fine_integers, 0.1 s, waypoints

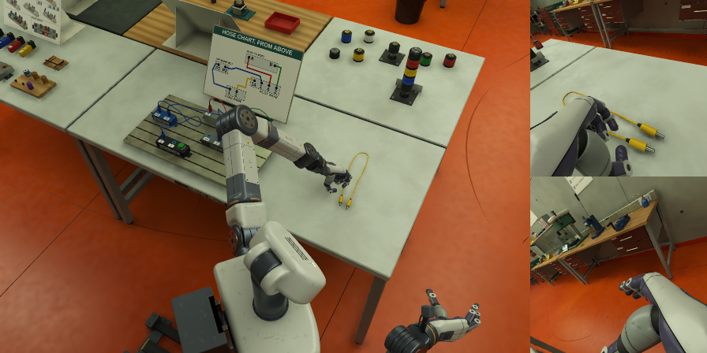R 520 -82 235, 58 72 -38, 76 -65 -6, 96, tips 15 -12 123, 21 106 124, 4 106 125, -13 107 122, -28 104 102. L 477 479 34, 7 -35 -93, -98 -18 0, 12, tips 17 -27 106, 17 -66 107, 6 -43 74, -10 -40 66, -21 -39 59. Base. Camera -63 -399 1400, 18 60 -78, 94 -33 -4
51986,-8188,23481,-20706,-9071,-13442,9600,1494,-1204,12306,2112,10567,12423,394,10635,12532,-1255,10671,12162,-2815,10437,10222,47707,47894,3373,22166,-18426,4110,1233,1707,-2742,10637,1735,-6638,10733,648,-4313,7373,-975,-4011,6589,-2100,-3862,5914,0,0,0

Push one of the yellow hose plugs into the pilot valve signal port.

52013,-8165,23505,-20704,-9072,-13448,9600,1492,-1200,12307,2112,10562,12425,393,10631,12533,-1256,10666,12164,-2815,10434,10224,47778,46775,1012,22166,-18422,4104,1266,1701,-2712,10588,1721,-6726,10771,648,-4397,7300,-978,-4014,6606,-2049,-3810,5830,61,-20,0
